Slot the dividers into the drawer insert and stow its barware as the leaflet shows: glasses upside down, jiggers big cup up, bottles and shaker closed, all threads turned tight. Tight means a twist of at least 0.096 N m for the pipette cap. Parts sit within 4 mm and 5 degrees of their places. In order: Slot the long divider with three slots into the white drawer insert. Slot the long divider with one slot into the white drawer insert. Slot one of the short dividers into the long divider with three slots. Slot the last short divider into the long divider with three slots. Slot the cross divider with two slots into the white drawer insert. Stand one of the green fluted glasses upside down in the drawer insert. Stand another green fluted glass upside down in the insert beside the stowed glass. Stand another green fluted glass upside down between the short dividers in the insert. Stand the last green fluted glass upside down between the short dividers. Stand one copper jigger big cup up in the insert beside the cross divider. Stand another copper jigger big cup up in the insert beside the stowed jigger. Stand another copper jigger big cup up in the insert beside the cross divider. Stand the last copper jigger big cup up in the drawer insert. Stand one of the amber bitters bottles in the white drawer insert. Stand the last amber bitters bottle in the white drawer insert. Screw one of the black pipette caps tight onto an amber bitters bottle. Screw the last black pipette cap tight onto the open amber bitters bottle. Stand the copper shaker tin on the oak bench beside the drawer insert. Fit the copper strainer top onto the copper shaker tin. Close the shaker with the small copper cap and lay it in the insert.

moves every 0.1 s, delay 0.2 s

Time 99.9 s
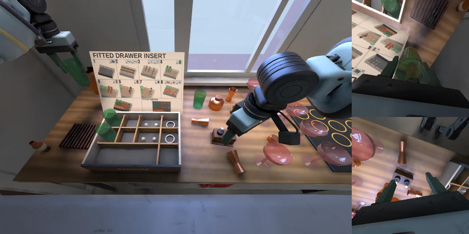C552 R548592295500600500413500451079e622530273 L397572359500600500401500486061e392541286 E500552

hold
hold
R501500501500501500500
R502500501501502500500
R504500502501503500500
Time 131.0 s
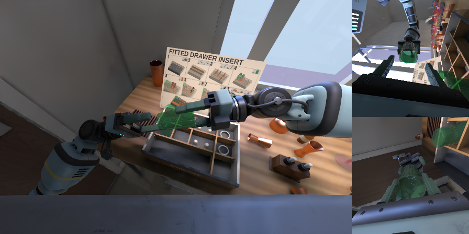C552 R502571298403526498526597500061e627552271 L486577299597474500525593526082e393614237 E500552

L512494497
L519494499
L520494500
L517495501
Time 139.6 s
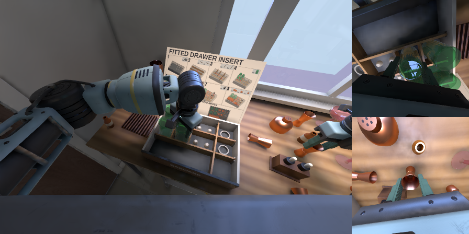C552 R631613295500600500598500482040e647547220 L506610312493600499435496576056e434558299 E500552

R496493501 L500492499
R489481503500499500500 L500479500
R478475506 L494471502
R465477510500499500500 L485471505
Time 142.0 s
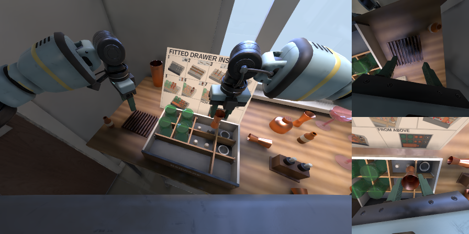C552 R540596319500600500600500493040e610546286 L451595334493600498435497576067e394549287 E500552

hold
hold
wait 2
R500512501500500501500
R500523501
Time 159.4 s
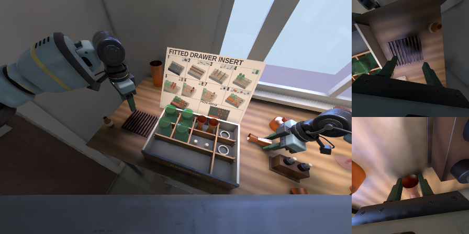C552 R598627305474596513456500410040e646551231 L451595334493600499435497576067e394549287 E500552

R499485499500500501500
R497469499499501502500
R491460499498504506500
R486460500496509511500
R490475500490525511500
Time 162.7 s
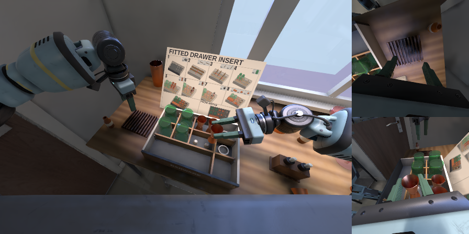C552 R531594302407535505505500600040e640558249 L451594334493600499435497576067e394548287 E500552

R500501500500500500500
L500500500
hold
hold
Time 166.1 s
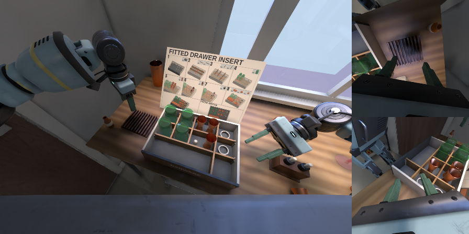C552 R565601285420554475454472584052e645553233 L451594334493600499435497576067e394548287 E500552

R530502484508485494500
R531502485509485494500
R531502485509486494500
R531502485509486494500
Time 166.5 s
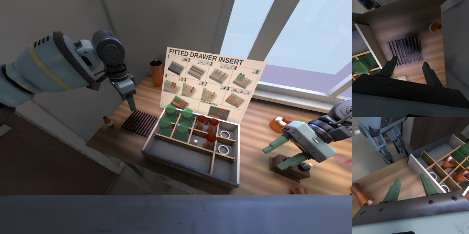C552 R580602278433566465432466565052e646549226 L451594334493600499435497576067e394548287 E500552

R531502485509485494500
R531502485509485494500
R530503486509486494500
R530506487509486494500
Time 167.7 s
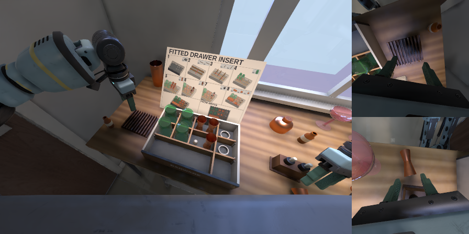C552 R609614263467587464406469512052e647543212 L451594334493600499435497576067e394548287 E500552

hold
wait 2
R497508497500499500500
R494517495500498501500
R493517495
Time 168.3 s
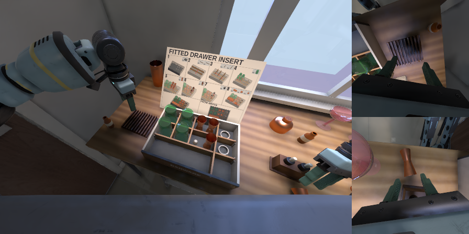C552 R608615263467587464405469511052e647543212 L451594334493600499435497576067e394548287 E500552

R495514495
R496510496
R497507497
R498505498
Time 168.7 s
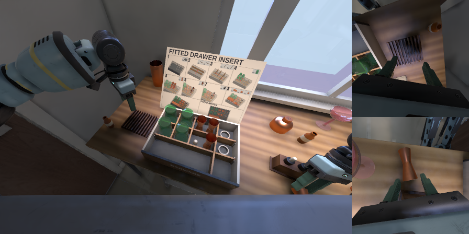C552 R606622261467587463406468510052e647544214 L451594334493600499435497576067e394548287 E500552

R499504498
hold
hold
R500500500500500500460
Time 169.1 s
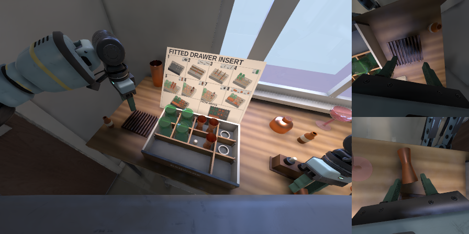C552 R605624260467587463406468510052e647544214 L451594334493600499435497576067e394548287 E500552

R500500500500500500460
R500500500500500500460
R500500500500500500490
R500500500500500500490
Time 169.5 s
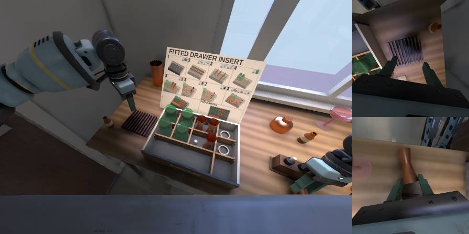C552 R605624260467587463406468510041e647544214 L451594334493600499435497576067e394548287 E500552

R500500500500500500490
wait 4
R500485500 L492503497505502505479
R500469500 L483507494509504511500
R500458500502499501500 L480508493511505513500
R499452500503498502500e498496483 L480508493511505513500
R499450500504497502500 L480508493511504513500
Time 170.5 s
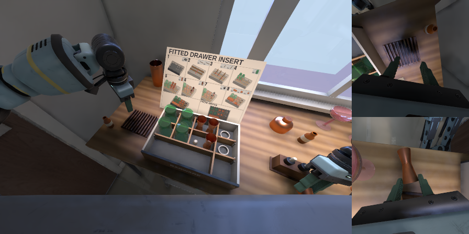C552 R605618260467587464406468510040e647543211 L447596332485599506438486577047e391548286 E500552

R500448501505496503500 L481508493511504513500
R500447501505496503500 L481507493511504513500
R499448501505496503500 L481506493510505513500
R497448502506496503500e500502499 L481506493510504513500
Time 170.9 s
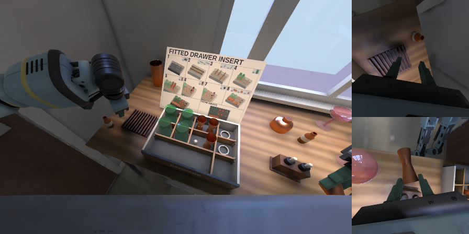C552 R605595260466589468406465503040e646540204 L438599329467591524448461576046e387548282 E500552

R493449504508496504500e501505504 L481507493510504513500
R485456509510494506500 L481510496508504512500
R476464514512492507500 L483511500505505511500
R469477519514491507500 L490508501492518515500e499494499
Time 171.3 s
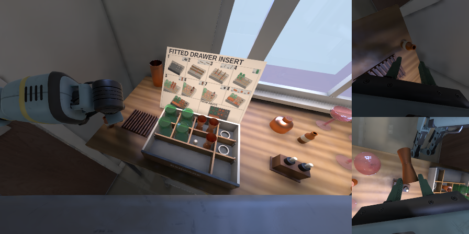C552 R604572261464590476408461494040e646541203 L430602326452578541464440572046e383549279 E500552

R465488521515491507500 L496503501478531521500e502483502
R464495521514491507500 L500500500472537524500
R463498521515492507500 L501500500472538525500
R462499521515492507500 L500500500474536524500
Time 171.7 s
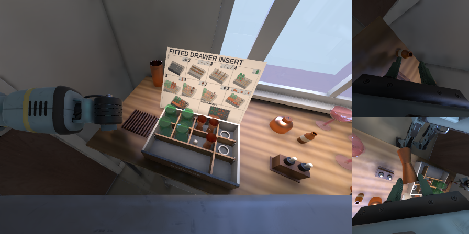C552 R591562269457590489414456474040e647542211 L425605326447571546499445583046e383547279 E500552

R462499522515491507500 L500499500477532521500
R462499522515491507500 L500500500484521514500
R463499522515492507500 L500500500492510507500
R462498522515492508500 L500500500497504503500
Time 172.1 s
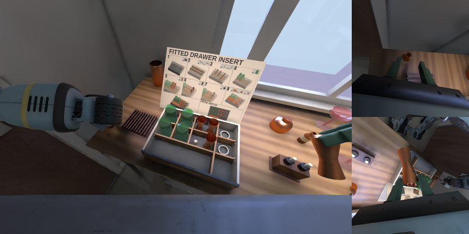C552 R574561278449586502424456453040e647543221 L425605327447571547558490581046e384541280 E500552

R462498521515491508500
R462498521515491507500
R462499521515491507500e494502529
R462499521515492507500 Le500497500
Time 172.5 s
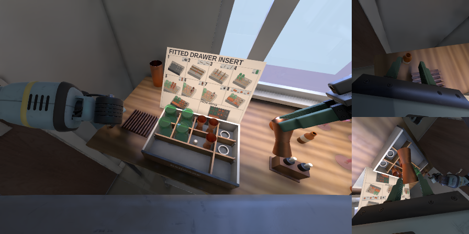C552 R557560287438578513437460434040e646544232 L425605326447571547566500575046e385540280 E500552

R463498521515492507500
R463499520515491507500
R463502520515491507500
R465509519515492507500
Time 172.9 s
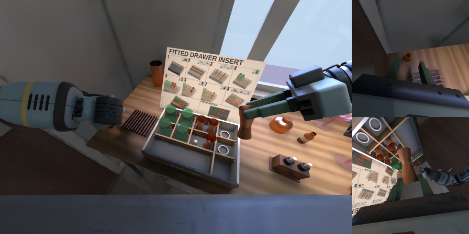C552 R538559297427565521452473416040e641547249 L425606327446570547566500575046e385539281 E500552

R468517517514492507500
R476530514513493506500
R484543510511494505500
R492550505509495504500
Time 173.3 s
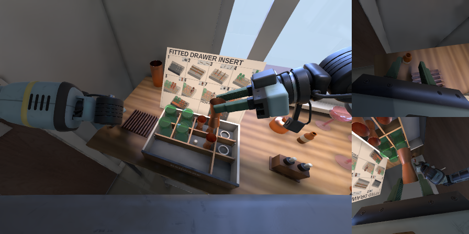C552 R523565305418552523466488407040e636554258 L425606326447571547566500575046e385539281 E500552

R497552502507496503500
R500545500504498502500
R501536500502499501500
R501522500502499500500
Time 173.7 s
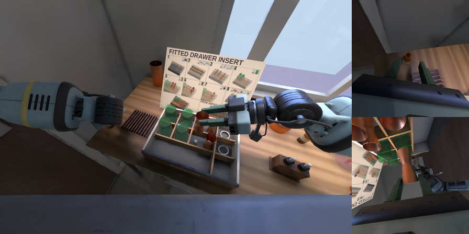C552 R520583306414544523473497404040e635563256 L425606326447571547566500575046e385539280 E500552

R500511500
R500504500
hold
hold
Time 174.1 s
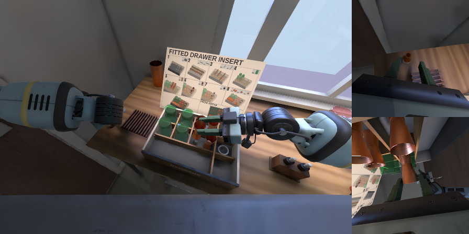C552 R520594306413543523474500403040e635568255 L425606326447571547566500575046e385539280 E500552

hold
hold
R500513500499500500500 L496499499499500500500
R501525499498500500500e498506500 L491501500
R500526499 L488508505
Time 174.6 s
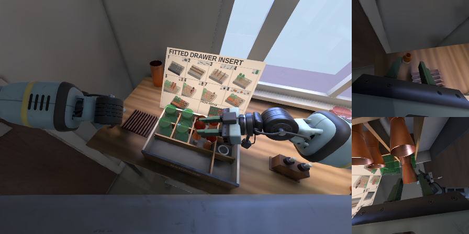C552 R520595307413543523474500403040e635568255 L425606326447571546566500575046e385539281 E500552

R500521500 L487514509500500501500
R500517500 L489514509
R500514500 L491511507
R500510500 L494507505
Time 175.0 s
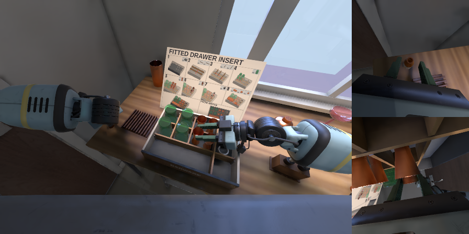C552 R520605306413543523474498403040e634571254 L420609329446571546566501575046e383541279 E500552

R500507500 L497504503
L499502501
R501506500
L499501501500500500460
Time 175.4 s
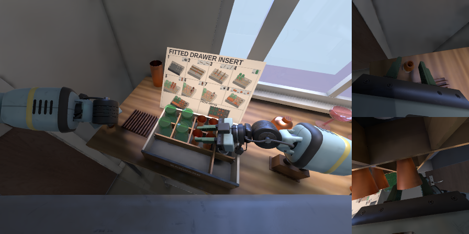C552 R520608306412542523474499403040e633573254 L418612331446570546566501575046e382542278 E500552

L499500501500500500460
L500500500500500500460
hold
hold
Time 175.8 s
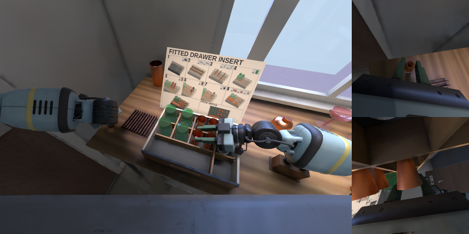C552 R520608306412542523474498403040e634573254 L417612331446570546566501575018e382543278 E500552

hold
hold
hold
R500503500500500499500
R500500500500500500512
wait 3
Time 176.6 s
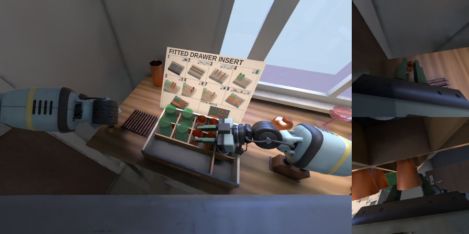C552 R520608306412542523474498403050e634573254 L417612331446570546566501575018e382542278 E500552

R501498500 L501498500
R507488498 L504487501500502500500
R512477497 L509475503500504500500
R510465497 L519469505500507500500e504481502
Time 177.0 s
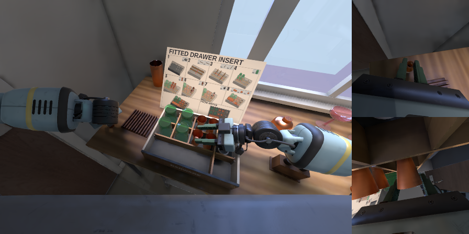C552 R521607306412542523474498403052e634573253 L418611331446571546566501575018e382542278 E500552

R505460498 L529469507500511500500e510479506
R502474500 L533469509500513500500
L533469509500513500500
R500500500 L533469509500514500500
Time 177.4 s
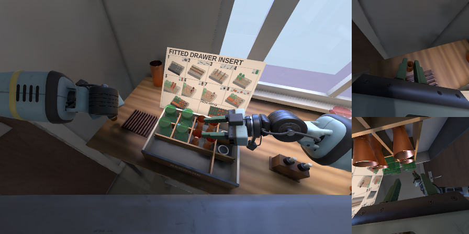C552 R524592305412542523474499403052e637565251 L429596334454571554577501564018e385534280 E500552

L533469508500514500500
L534469508500513500500
L531471508500512500500
L519483505500508499500
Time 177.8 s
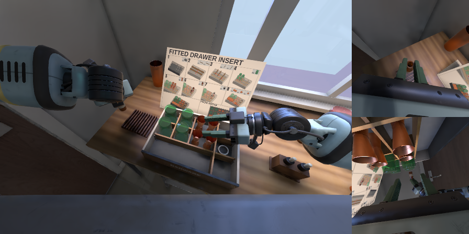C552 R524592305412542523474498403052e637565251 L442584337465571561587501549018e389528281 E500552

hold
L500500500501500500500
hold
L500500500
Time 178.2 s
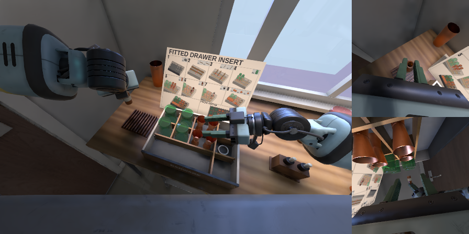C552 R524592305412542523474498403052e637565251 L449578339471571564592501540018e392525282 E500552

B500500499
B500499490
B500498475
B501498459
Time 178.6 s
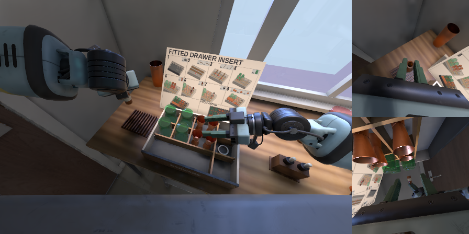C552 R524592305412542523474498403052e637565251 L449578339471570565591501540018e392525282 E500552

B501497445
R500500500 B501496438
B502496436
B502497439
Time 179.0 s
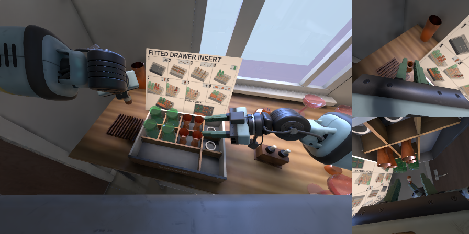C552 R524592305412542523474499403052e636565254 L449578339471570565591501540018e390525280 E500552

B501497448
B500498461
B500499478
hold
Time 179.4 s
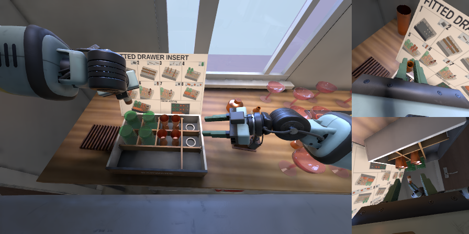C552 R524592305412542523474498403052e637565253 L449578339470570565591501541018e391525281 E500552

hold
hold
hold
hold
